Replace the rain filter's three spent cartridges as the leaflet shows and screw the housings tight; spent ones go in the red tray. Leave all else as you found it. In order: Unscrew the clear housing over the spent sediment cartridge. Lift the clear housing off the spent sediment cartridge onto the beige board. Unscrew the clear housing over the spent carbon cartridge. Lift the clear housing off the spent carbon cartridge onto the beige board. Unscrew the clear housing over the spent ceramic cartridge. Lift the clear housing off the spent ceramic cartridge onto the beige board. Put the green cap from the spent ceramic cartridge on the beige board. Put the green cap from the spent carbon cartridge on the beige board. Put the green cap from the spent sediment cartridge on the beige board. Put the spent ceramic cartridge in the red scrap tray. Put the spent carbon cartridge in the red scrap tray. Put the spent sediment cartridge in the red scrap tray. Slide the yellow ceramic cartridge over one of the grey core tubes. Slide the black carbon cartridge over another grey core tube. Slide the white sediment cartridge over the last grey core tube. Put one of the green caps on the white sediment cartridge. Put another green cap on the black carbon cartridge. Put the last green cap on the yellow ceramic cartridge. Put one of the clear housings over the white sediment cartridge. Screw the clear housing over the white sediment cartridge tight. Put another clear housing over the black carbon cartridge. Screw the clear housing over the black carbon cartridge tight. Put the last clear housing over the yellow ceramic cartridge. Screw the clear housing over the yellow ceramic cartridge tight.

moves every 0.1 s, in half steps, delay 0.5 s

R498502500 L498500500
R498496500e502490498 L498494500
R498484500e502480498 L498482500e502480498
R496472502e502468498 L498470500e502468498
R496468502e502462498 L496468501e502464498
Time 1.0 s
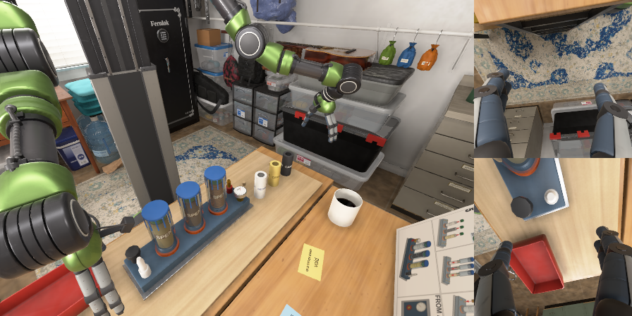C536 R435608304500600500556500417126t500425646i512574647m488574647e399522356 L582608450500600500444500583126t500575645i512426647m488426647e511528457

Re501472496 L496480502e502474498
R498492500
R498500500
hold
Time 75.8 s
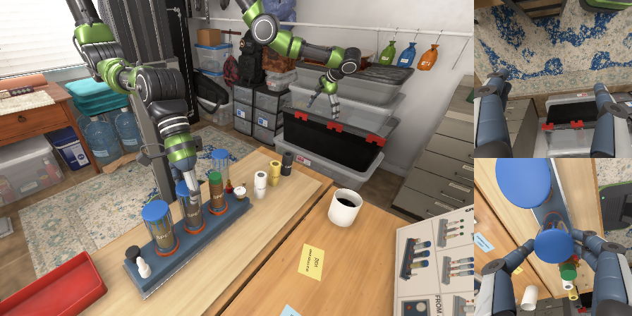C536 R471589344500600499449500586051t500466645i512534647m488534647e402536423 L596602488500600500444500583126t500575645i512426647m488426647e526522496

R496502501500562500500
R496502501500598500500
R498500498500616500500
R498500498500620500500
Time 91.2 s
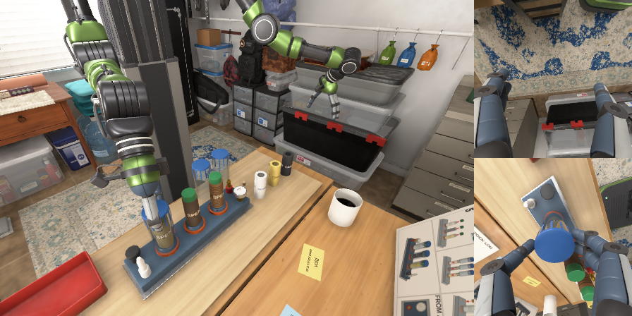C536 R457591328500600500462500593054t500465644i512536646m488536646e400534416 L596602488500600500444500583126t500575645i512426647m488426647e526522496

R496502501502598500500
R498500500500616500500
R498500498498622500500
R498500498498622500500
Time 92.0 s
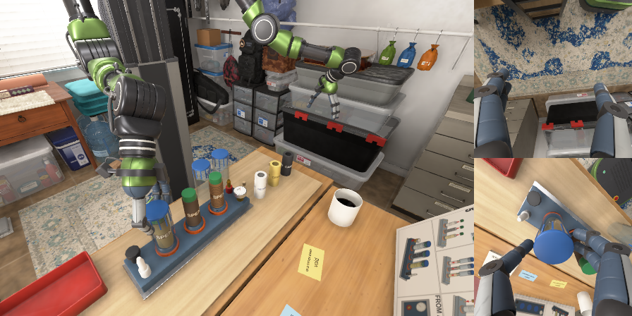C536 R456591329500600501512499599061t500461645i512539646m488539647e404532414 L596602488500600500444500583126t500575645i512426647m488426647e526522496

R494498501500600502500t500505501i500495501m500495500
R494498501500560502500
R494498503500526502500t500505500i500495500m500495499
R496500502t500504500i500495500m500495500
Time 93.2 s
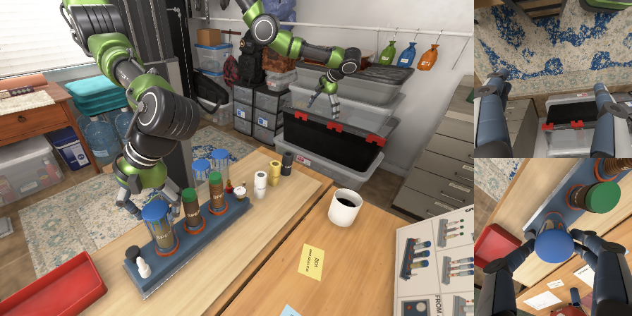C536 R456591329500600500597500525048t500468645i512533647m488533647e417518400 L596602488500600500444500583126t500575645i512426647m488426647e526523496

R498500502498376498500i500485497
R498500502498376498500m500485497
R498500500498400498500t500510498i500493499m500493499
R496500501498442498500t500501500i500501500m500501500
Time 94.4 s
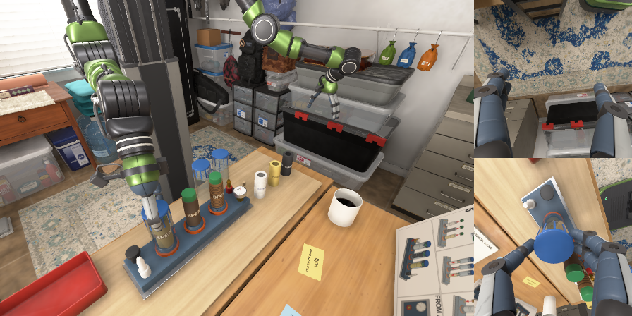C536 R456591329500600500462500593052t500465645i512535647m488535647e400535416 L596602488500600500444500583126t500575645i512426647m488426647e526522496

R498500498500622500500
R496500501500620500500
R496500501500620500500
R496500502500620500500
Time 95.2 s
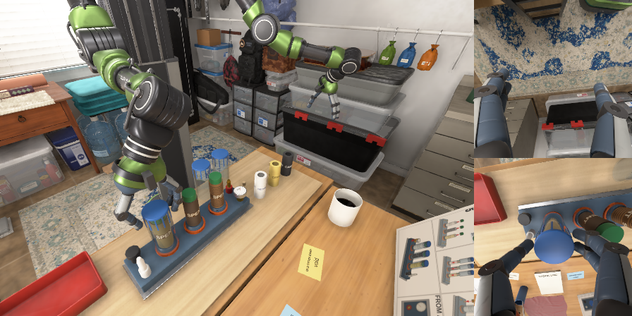C536 R456591329501600500578499563060t500461645i512538647m488538647e413524406 L596602488500600500444500583126t500575645i512426647m488426647e526522496

R496500501500480500500t500508498i500493499m500493499
R498502498502438498500t500521494i500483496m500483496
R498502498502400500500t500532487i500473492m500473492
R498500500500382500500t500530489i500474493m500475493
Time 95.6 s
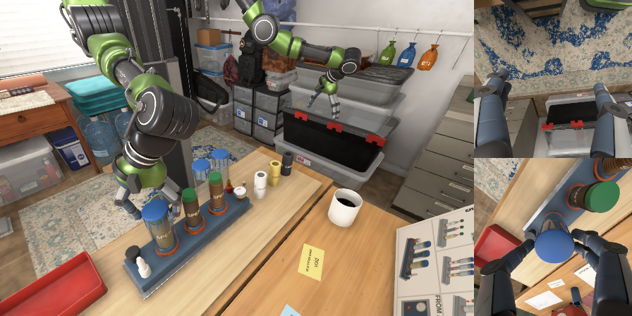C536 R456591329500600499600500504053t500465646i512535647m488535647e420513395 L596602488500600500444500583126t500575645i512426647m488426647e526523496

R498500500498376500500m500475493
R498500500498376500500t500526491i500476494m500476494
R498500500498376500500t500525492i500478495m500478495
R498500502498376498500t500524493i500479495m500479495
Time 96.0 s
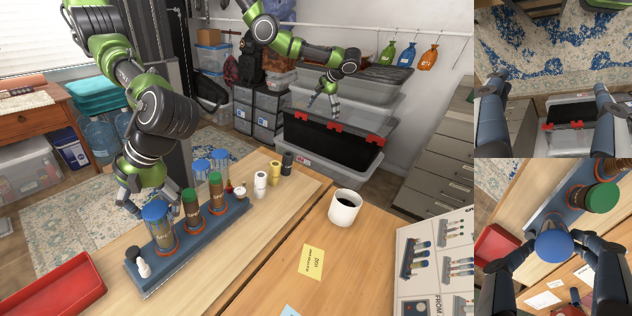C536 R456591329500600500598500517049t500468645i512534646m488534647e419515397 L596602488500600500444500583126t500575645i512426647m488426647e526523496

R498502502498376498500t500523493
R498502502498376498500t500522493i500480495m500480495
R498502500498400498500t500512497i500490498m500490498
Rt500501500i500501500m500501500
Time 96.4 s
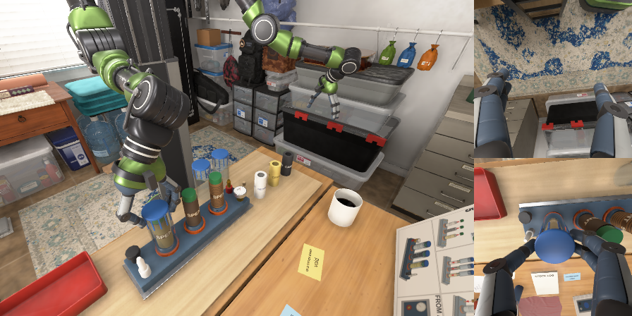C536 R456591328500600501560499580047t500469644i512533646m488533646e411527409 L596602488500600500444500583126t500575645i512426647m488426647e526523496

R498502500500480498500t500499500i500502500m500502500
Rt500498500i500503500m500503500
R496502501t500497500i500503500m500503500
Rt500495500i500504500m500504500
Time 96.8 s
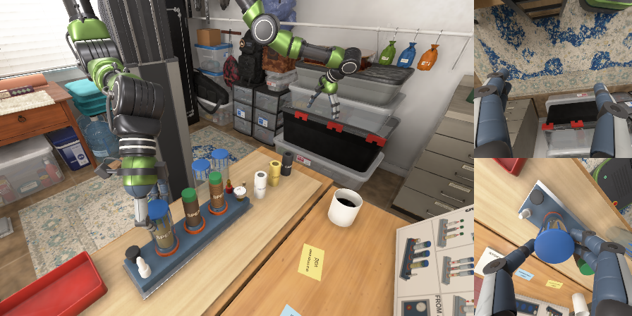C536 R456591328499600500486499599047t500468645i512533646m488533646e402534415 L596602488500600500444500583126t500575645i512426647m488426647e526522496

Ri500503500
Rm500502500
R498502502500522500500
R496502502500562500500
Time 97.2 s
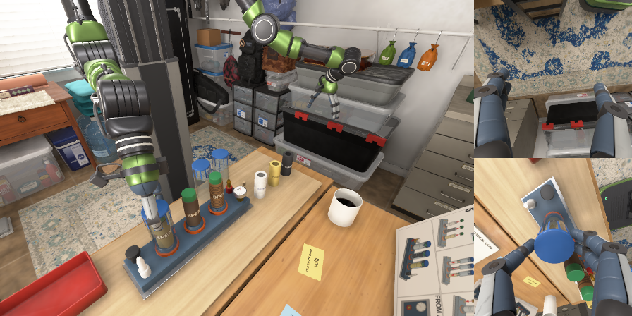C536 R456591328500600500462500593052t500466645i512535646m488535646e400534416 L596602488500600500444500583126t500575645i512426647m488426647e526522496

R496502501500598500500
R498500498500616500500
R498498498498622500500
R498500500498622500500
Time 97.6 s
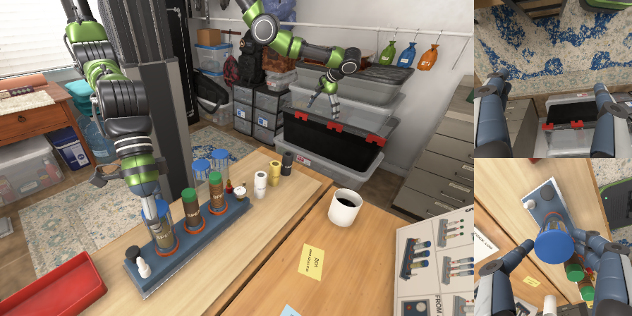C536 R456591328500600500462500593060t500462645i512538646m488538646e400535416 L596602488500600500444500583126t500575645i512426647m488426647e526522496

R496500501498622500500
R496500501500620500500
R496500501500620500500
R496500501500622500500
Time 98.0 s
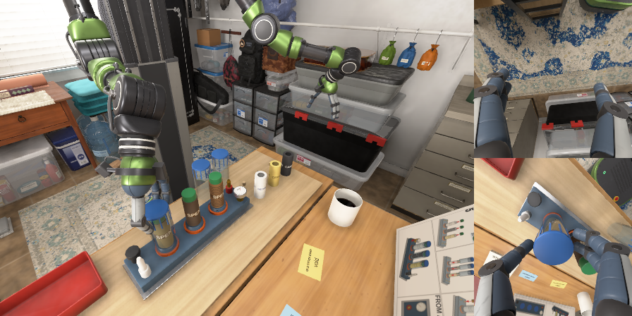C536 R456591329500600501521499598060t500461645i512539646m488539646e406531413 L596602488500600500444500583126t500575645i512426647m488426647e526522496

R496500501500600500500t500505500i500495500m500495500
R496498501500560502500
R496498502502526500500m500495500
Rt500504500i500495500m500495500
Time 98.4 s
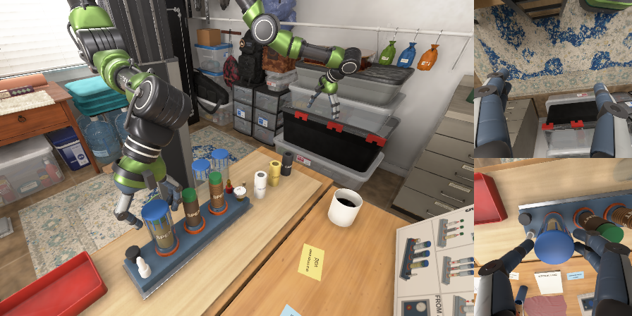C536 R456591329501600500583500556060t500461645i512539646m488539646e416522403 L596602488500600500444500583126t500575645i512426647m488426647e526523496

R496500501500480500500t500506500
R498500498500436500500t500520495i500485497m500484497
R498502500500400500500t500532488i500474493m500474493
R498500500500382500500t500533487i500473492m500473492
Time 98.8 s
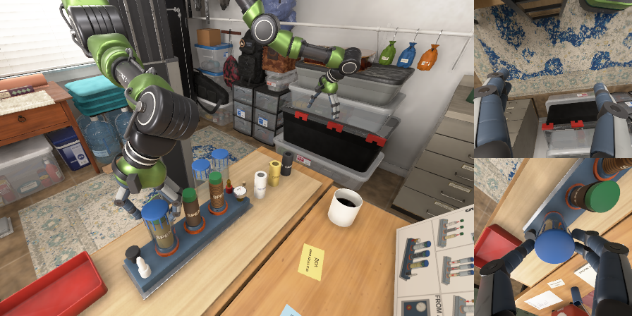C536 R456591329500600499600500506054t500464645i512536646m488536646e420513396 L596602488500600500444500583126t500575645i512426647m488426647e526523496

R498500500498376500500t500531489i500474493m500474493
R498500500498376500500t500528491i500476494m500476494
R498500500498376500500t500525492i500478495m500478495
R498500502498376498500t500524492i500479495m500479495
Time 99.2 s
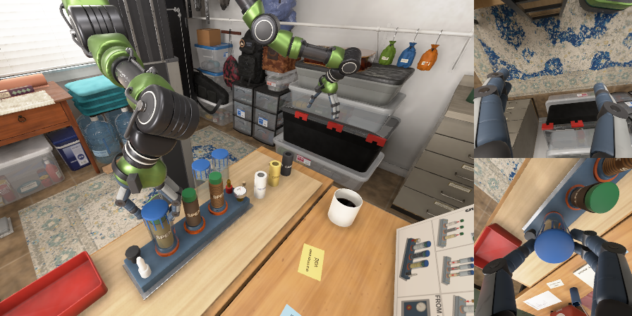C536 R456591329500600500598500517049t500468645i512534647m488534647e419515397 L596602488500600500444500583126t500575645i512426647m488426647e526523496

R498502502498374498500t500523493i500480495m500480495
R498502502500374498500t500522494i500481496m500481496
R498500500498400498500t500512497i500491498m500491498
R498500500498444498500t500501500i500501500m500501500
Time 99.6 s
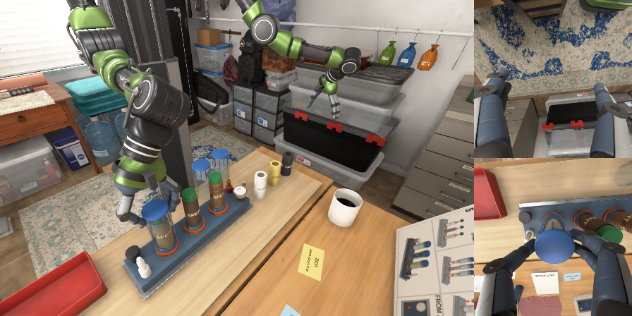C536 R456591328500600501560500580047t500469644i512533646m488533646e411527409 L596602488500600500444500583126t500575645i512426647m488426647e526523496

Rt500499500i500502500m500502500
R496500501500498498500t500498500i500502500m500502500
R496500501500526498500t500497500i500503500m500503500
R496502501502566500500t500495500i500504500m500504500
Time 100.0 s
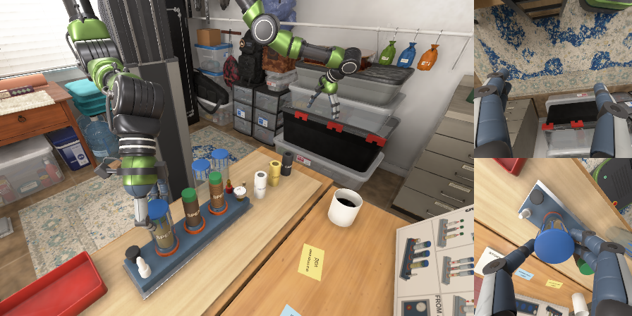C536 R456590328499600501485499599047t500468645i512533646m488533646e402534415 L596602488500600500444500583126t500575645i512426647m488426647e526523496

R496502502502600500500t500495500i500503500
R498502500500616500500m500502500
R498500498498620500500t500498501
R498500498498620500500
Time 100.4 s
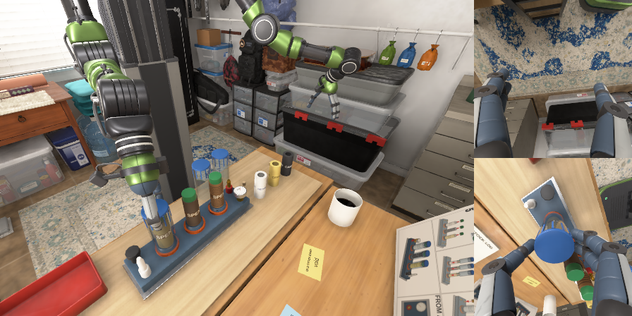C536 R456590328500600500462500593052t500466645i512535646m488535646e400535416 L596602488500600500444500583126t500575645i512426647m488426647e526522496

R496500501498620500500
R496500501500620500500
R496500501500620500500
R496500501500620500500
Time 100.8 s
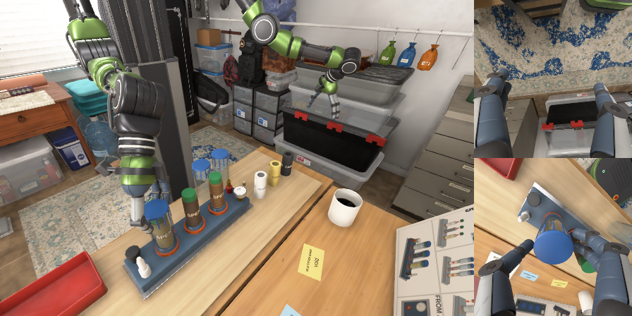C536 R456590329500600501513499599060t500461645i512538646m488538646e404532414 L596602488500600500444500583126t500575645i512426647m488426647e526522496

R496498502500598502500t500505500i500495500m500495500
R496498502500560502500
R496500502502526500500t500505500i500495500m500495500
R496502501502508500500t500505500i500495500m500495500
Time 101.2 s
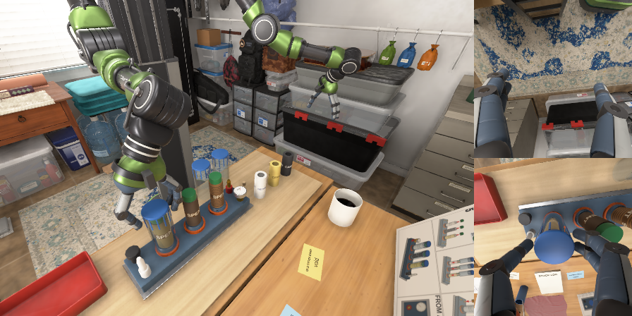C536 R456590329501600500583499555061t500460646i512538646m488538646e416522403 L596602488500600500444500583126t500575645i512426647m488426647e526523496

R496500501500480500500t500508498i500494499m500494499
R496500499500436500500t500521494i500484497m500484497
R496502499500400500500t500532488i500474493m500474493
R498500498500382500500t500530489
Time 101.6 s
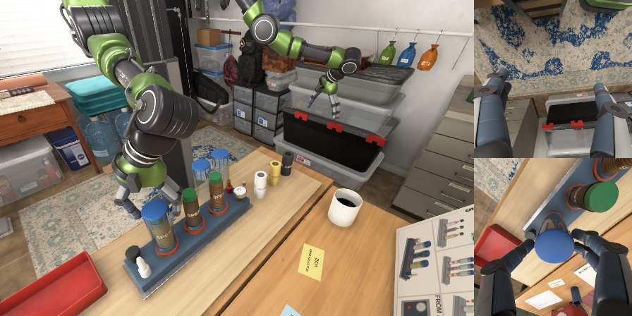C536 R456590329500600499600500504054t500464646i512535646m488535647e420513395 L596602488500600500444500583126t500575645i512426647m488426647e526523496

R498500500498376500500
R498500500498376500500t500526491i500477494m500477494
R498500500498376500500t500524493i500478495m500479495
R498500500498376500500t500523493i500480495m500480495
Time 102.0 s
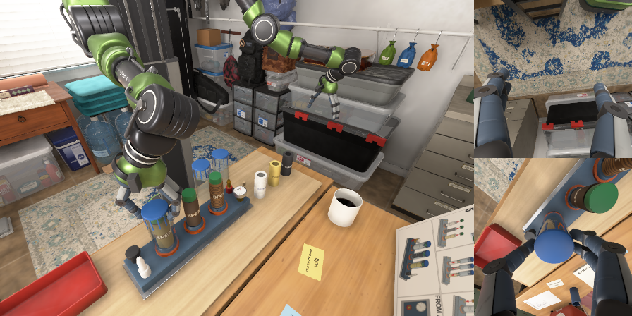C536 R456590329500600500598500517049t500468645i512533646m488534646e419515397 L596602488500600500444500583126t500575645i512426647m488426647e526523496

R498500502498376498500t500522494m500481496
R498502502498376498500t500521494i500481496
R498500500498400498500t500511497i500490498m500490498
Rt500501500i500501500m500501500
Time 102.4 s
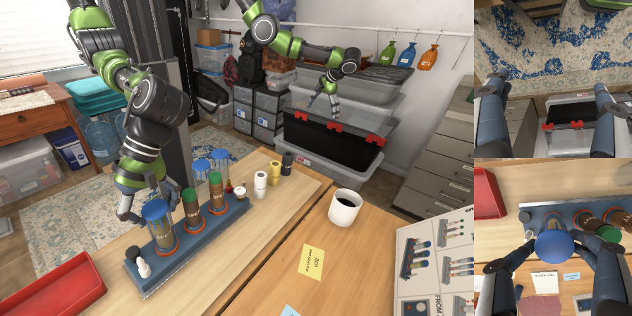C536 R456590328500600501551499586047t500469645i512533646m488533646e408529411 L596602488500600500444500583126t500575645i512426647m488426647e526523496

Rt500499500i500502500m500502500
Rt500498500i500503500m500503500
Rt500497500i500503500m500503500
Rt500495500i500504500m500504500
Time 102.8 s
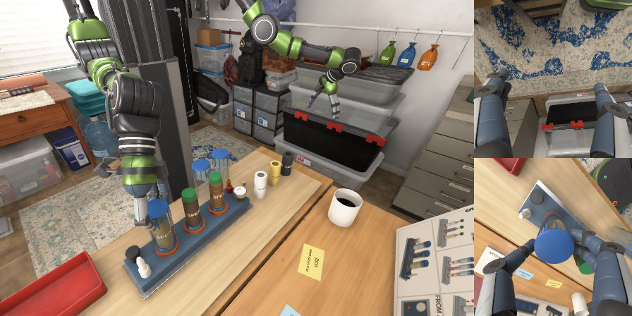C536 R456590328500600500477500597047t500468645i512532646m488533646e401534416 L596602488500600500444500583126t500575645i512426647m488426647e526522496

hold
Ri500502500m500502500
hold
R496502502500506500500
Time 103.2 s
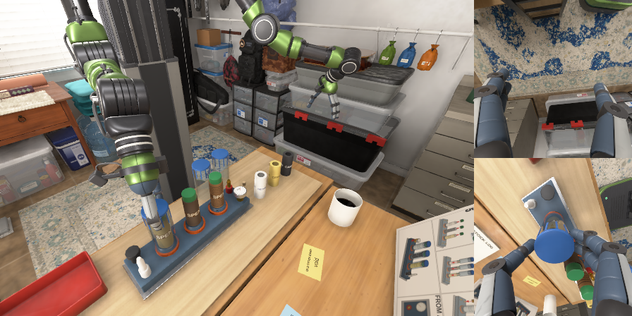C536 R456590328500600499462501593052t500466645i512535646m488535646e400535416 L596602488500600500444500583126t500575645i512426647m488426647e526522496

R496504502502542500500
R496502501502582500500
R498502500500610500500
R498500498498618500500
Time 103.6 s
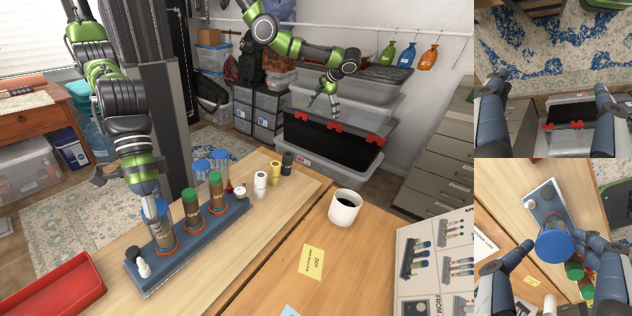C536 R456590328500600500462500593060t500461645i512538646m488539646e400535416 L596602488500600500444500583126t500575645i512426647m488426647e526522496

R498500500498622500500
R496500499498622500500
R496500501500622500500
R496500501500620500500
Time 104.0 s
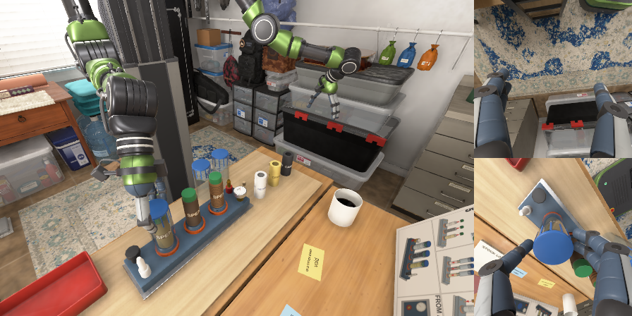C536 R456590329500600501502499600060t500461645i512539646m488539646e403533415 L596602488500600500444500583126t500575645i512426647m488426647e526522496

R496500501500620500500
R496500501500614502500t500504500i500496500m500496500
R496498502500580502500t500505500i500495500m500495500
R496498502502542500500i500495500m500495500
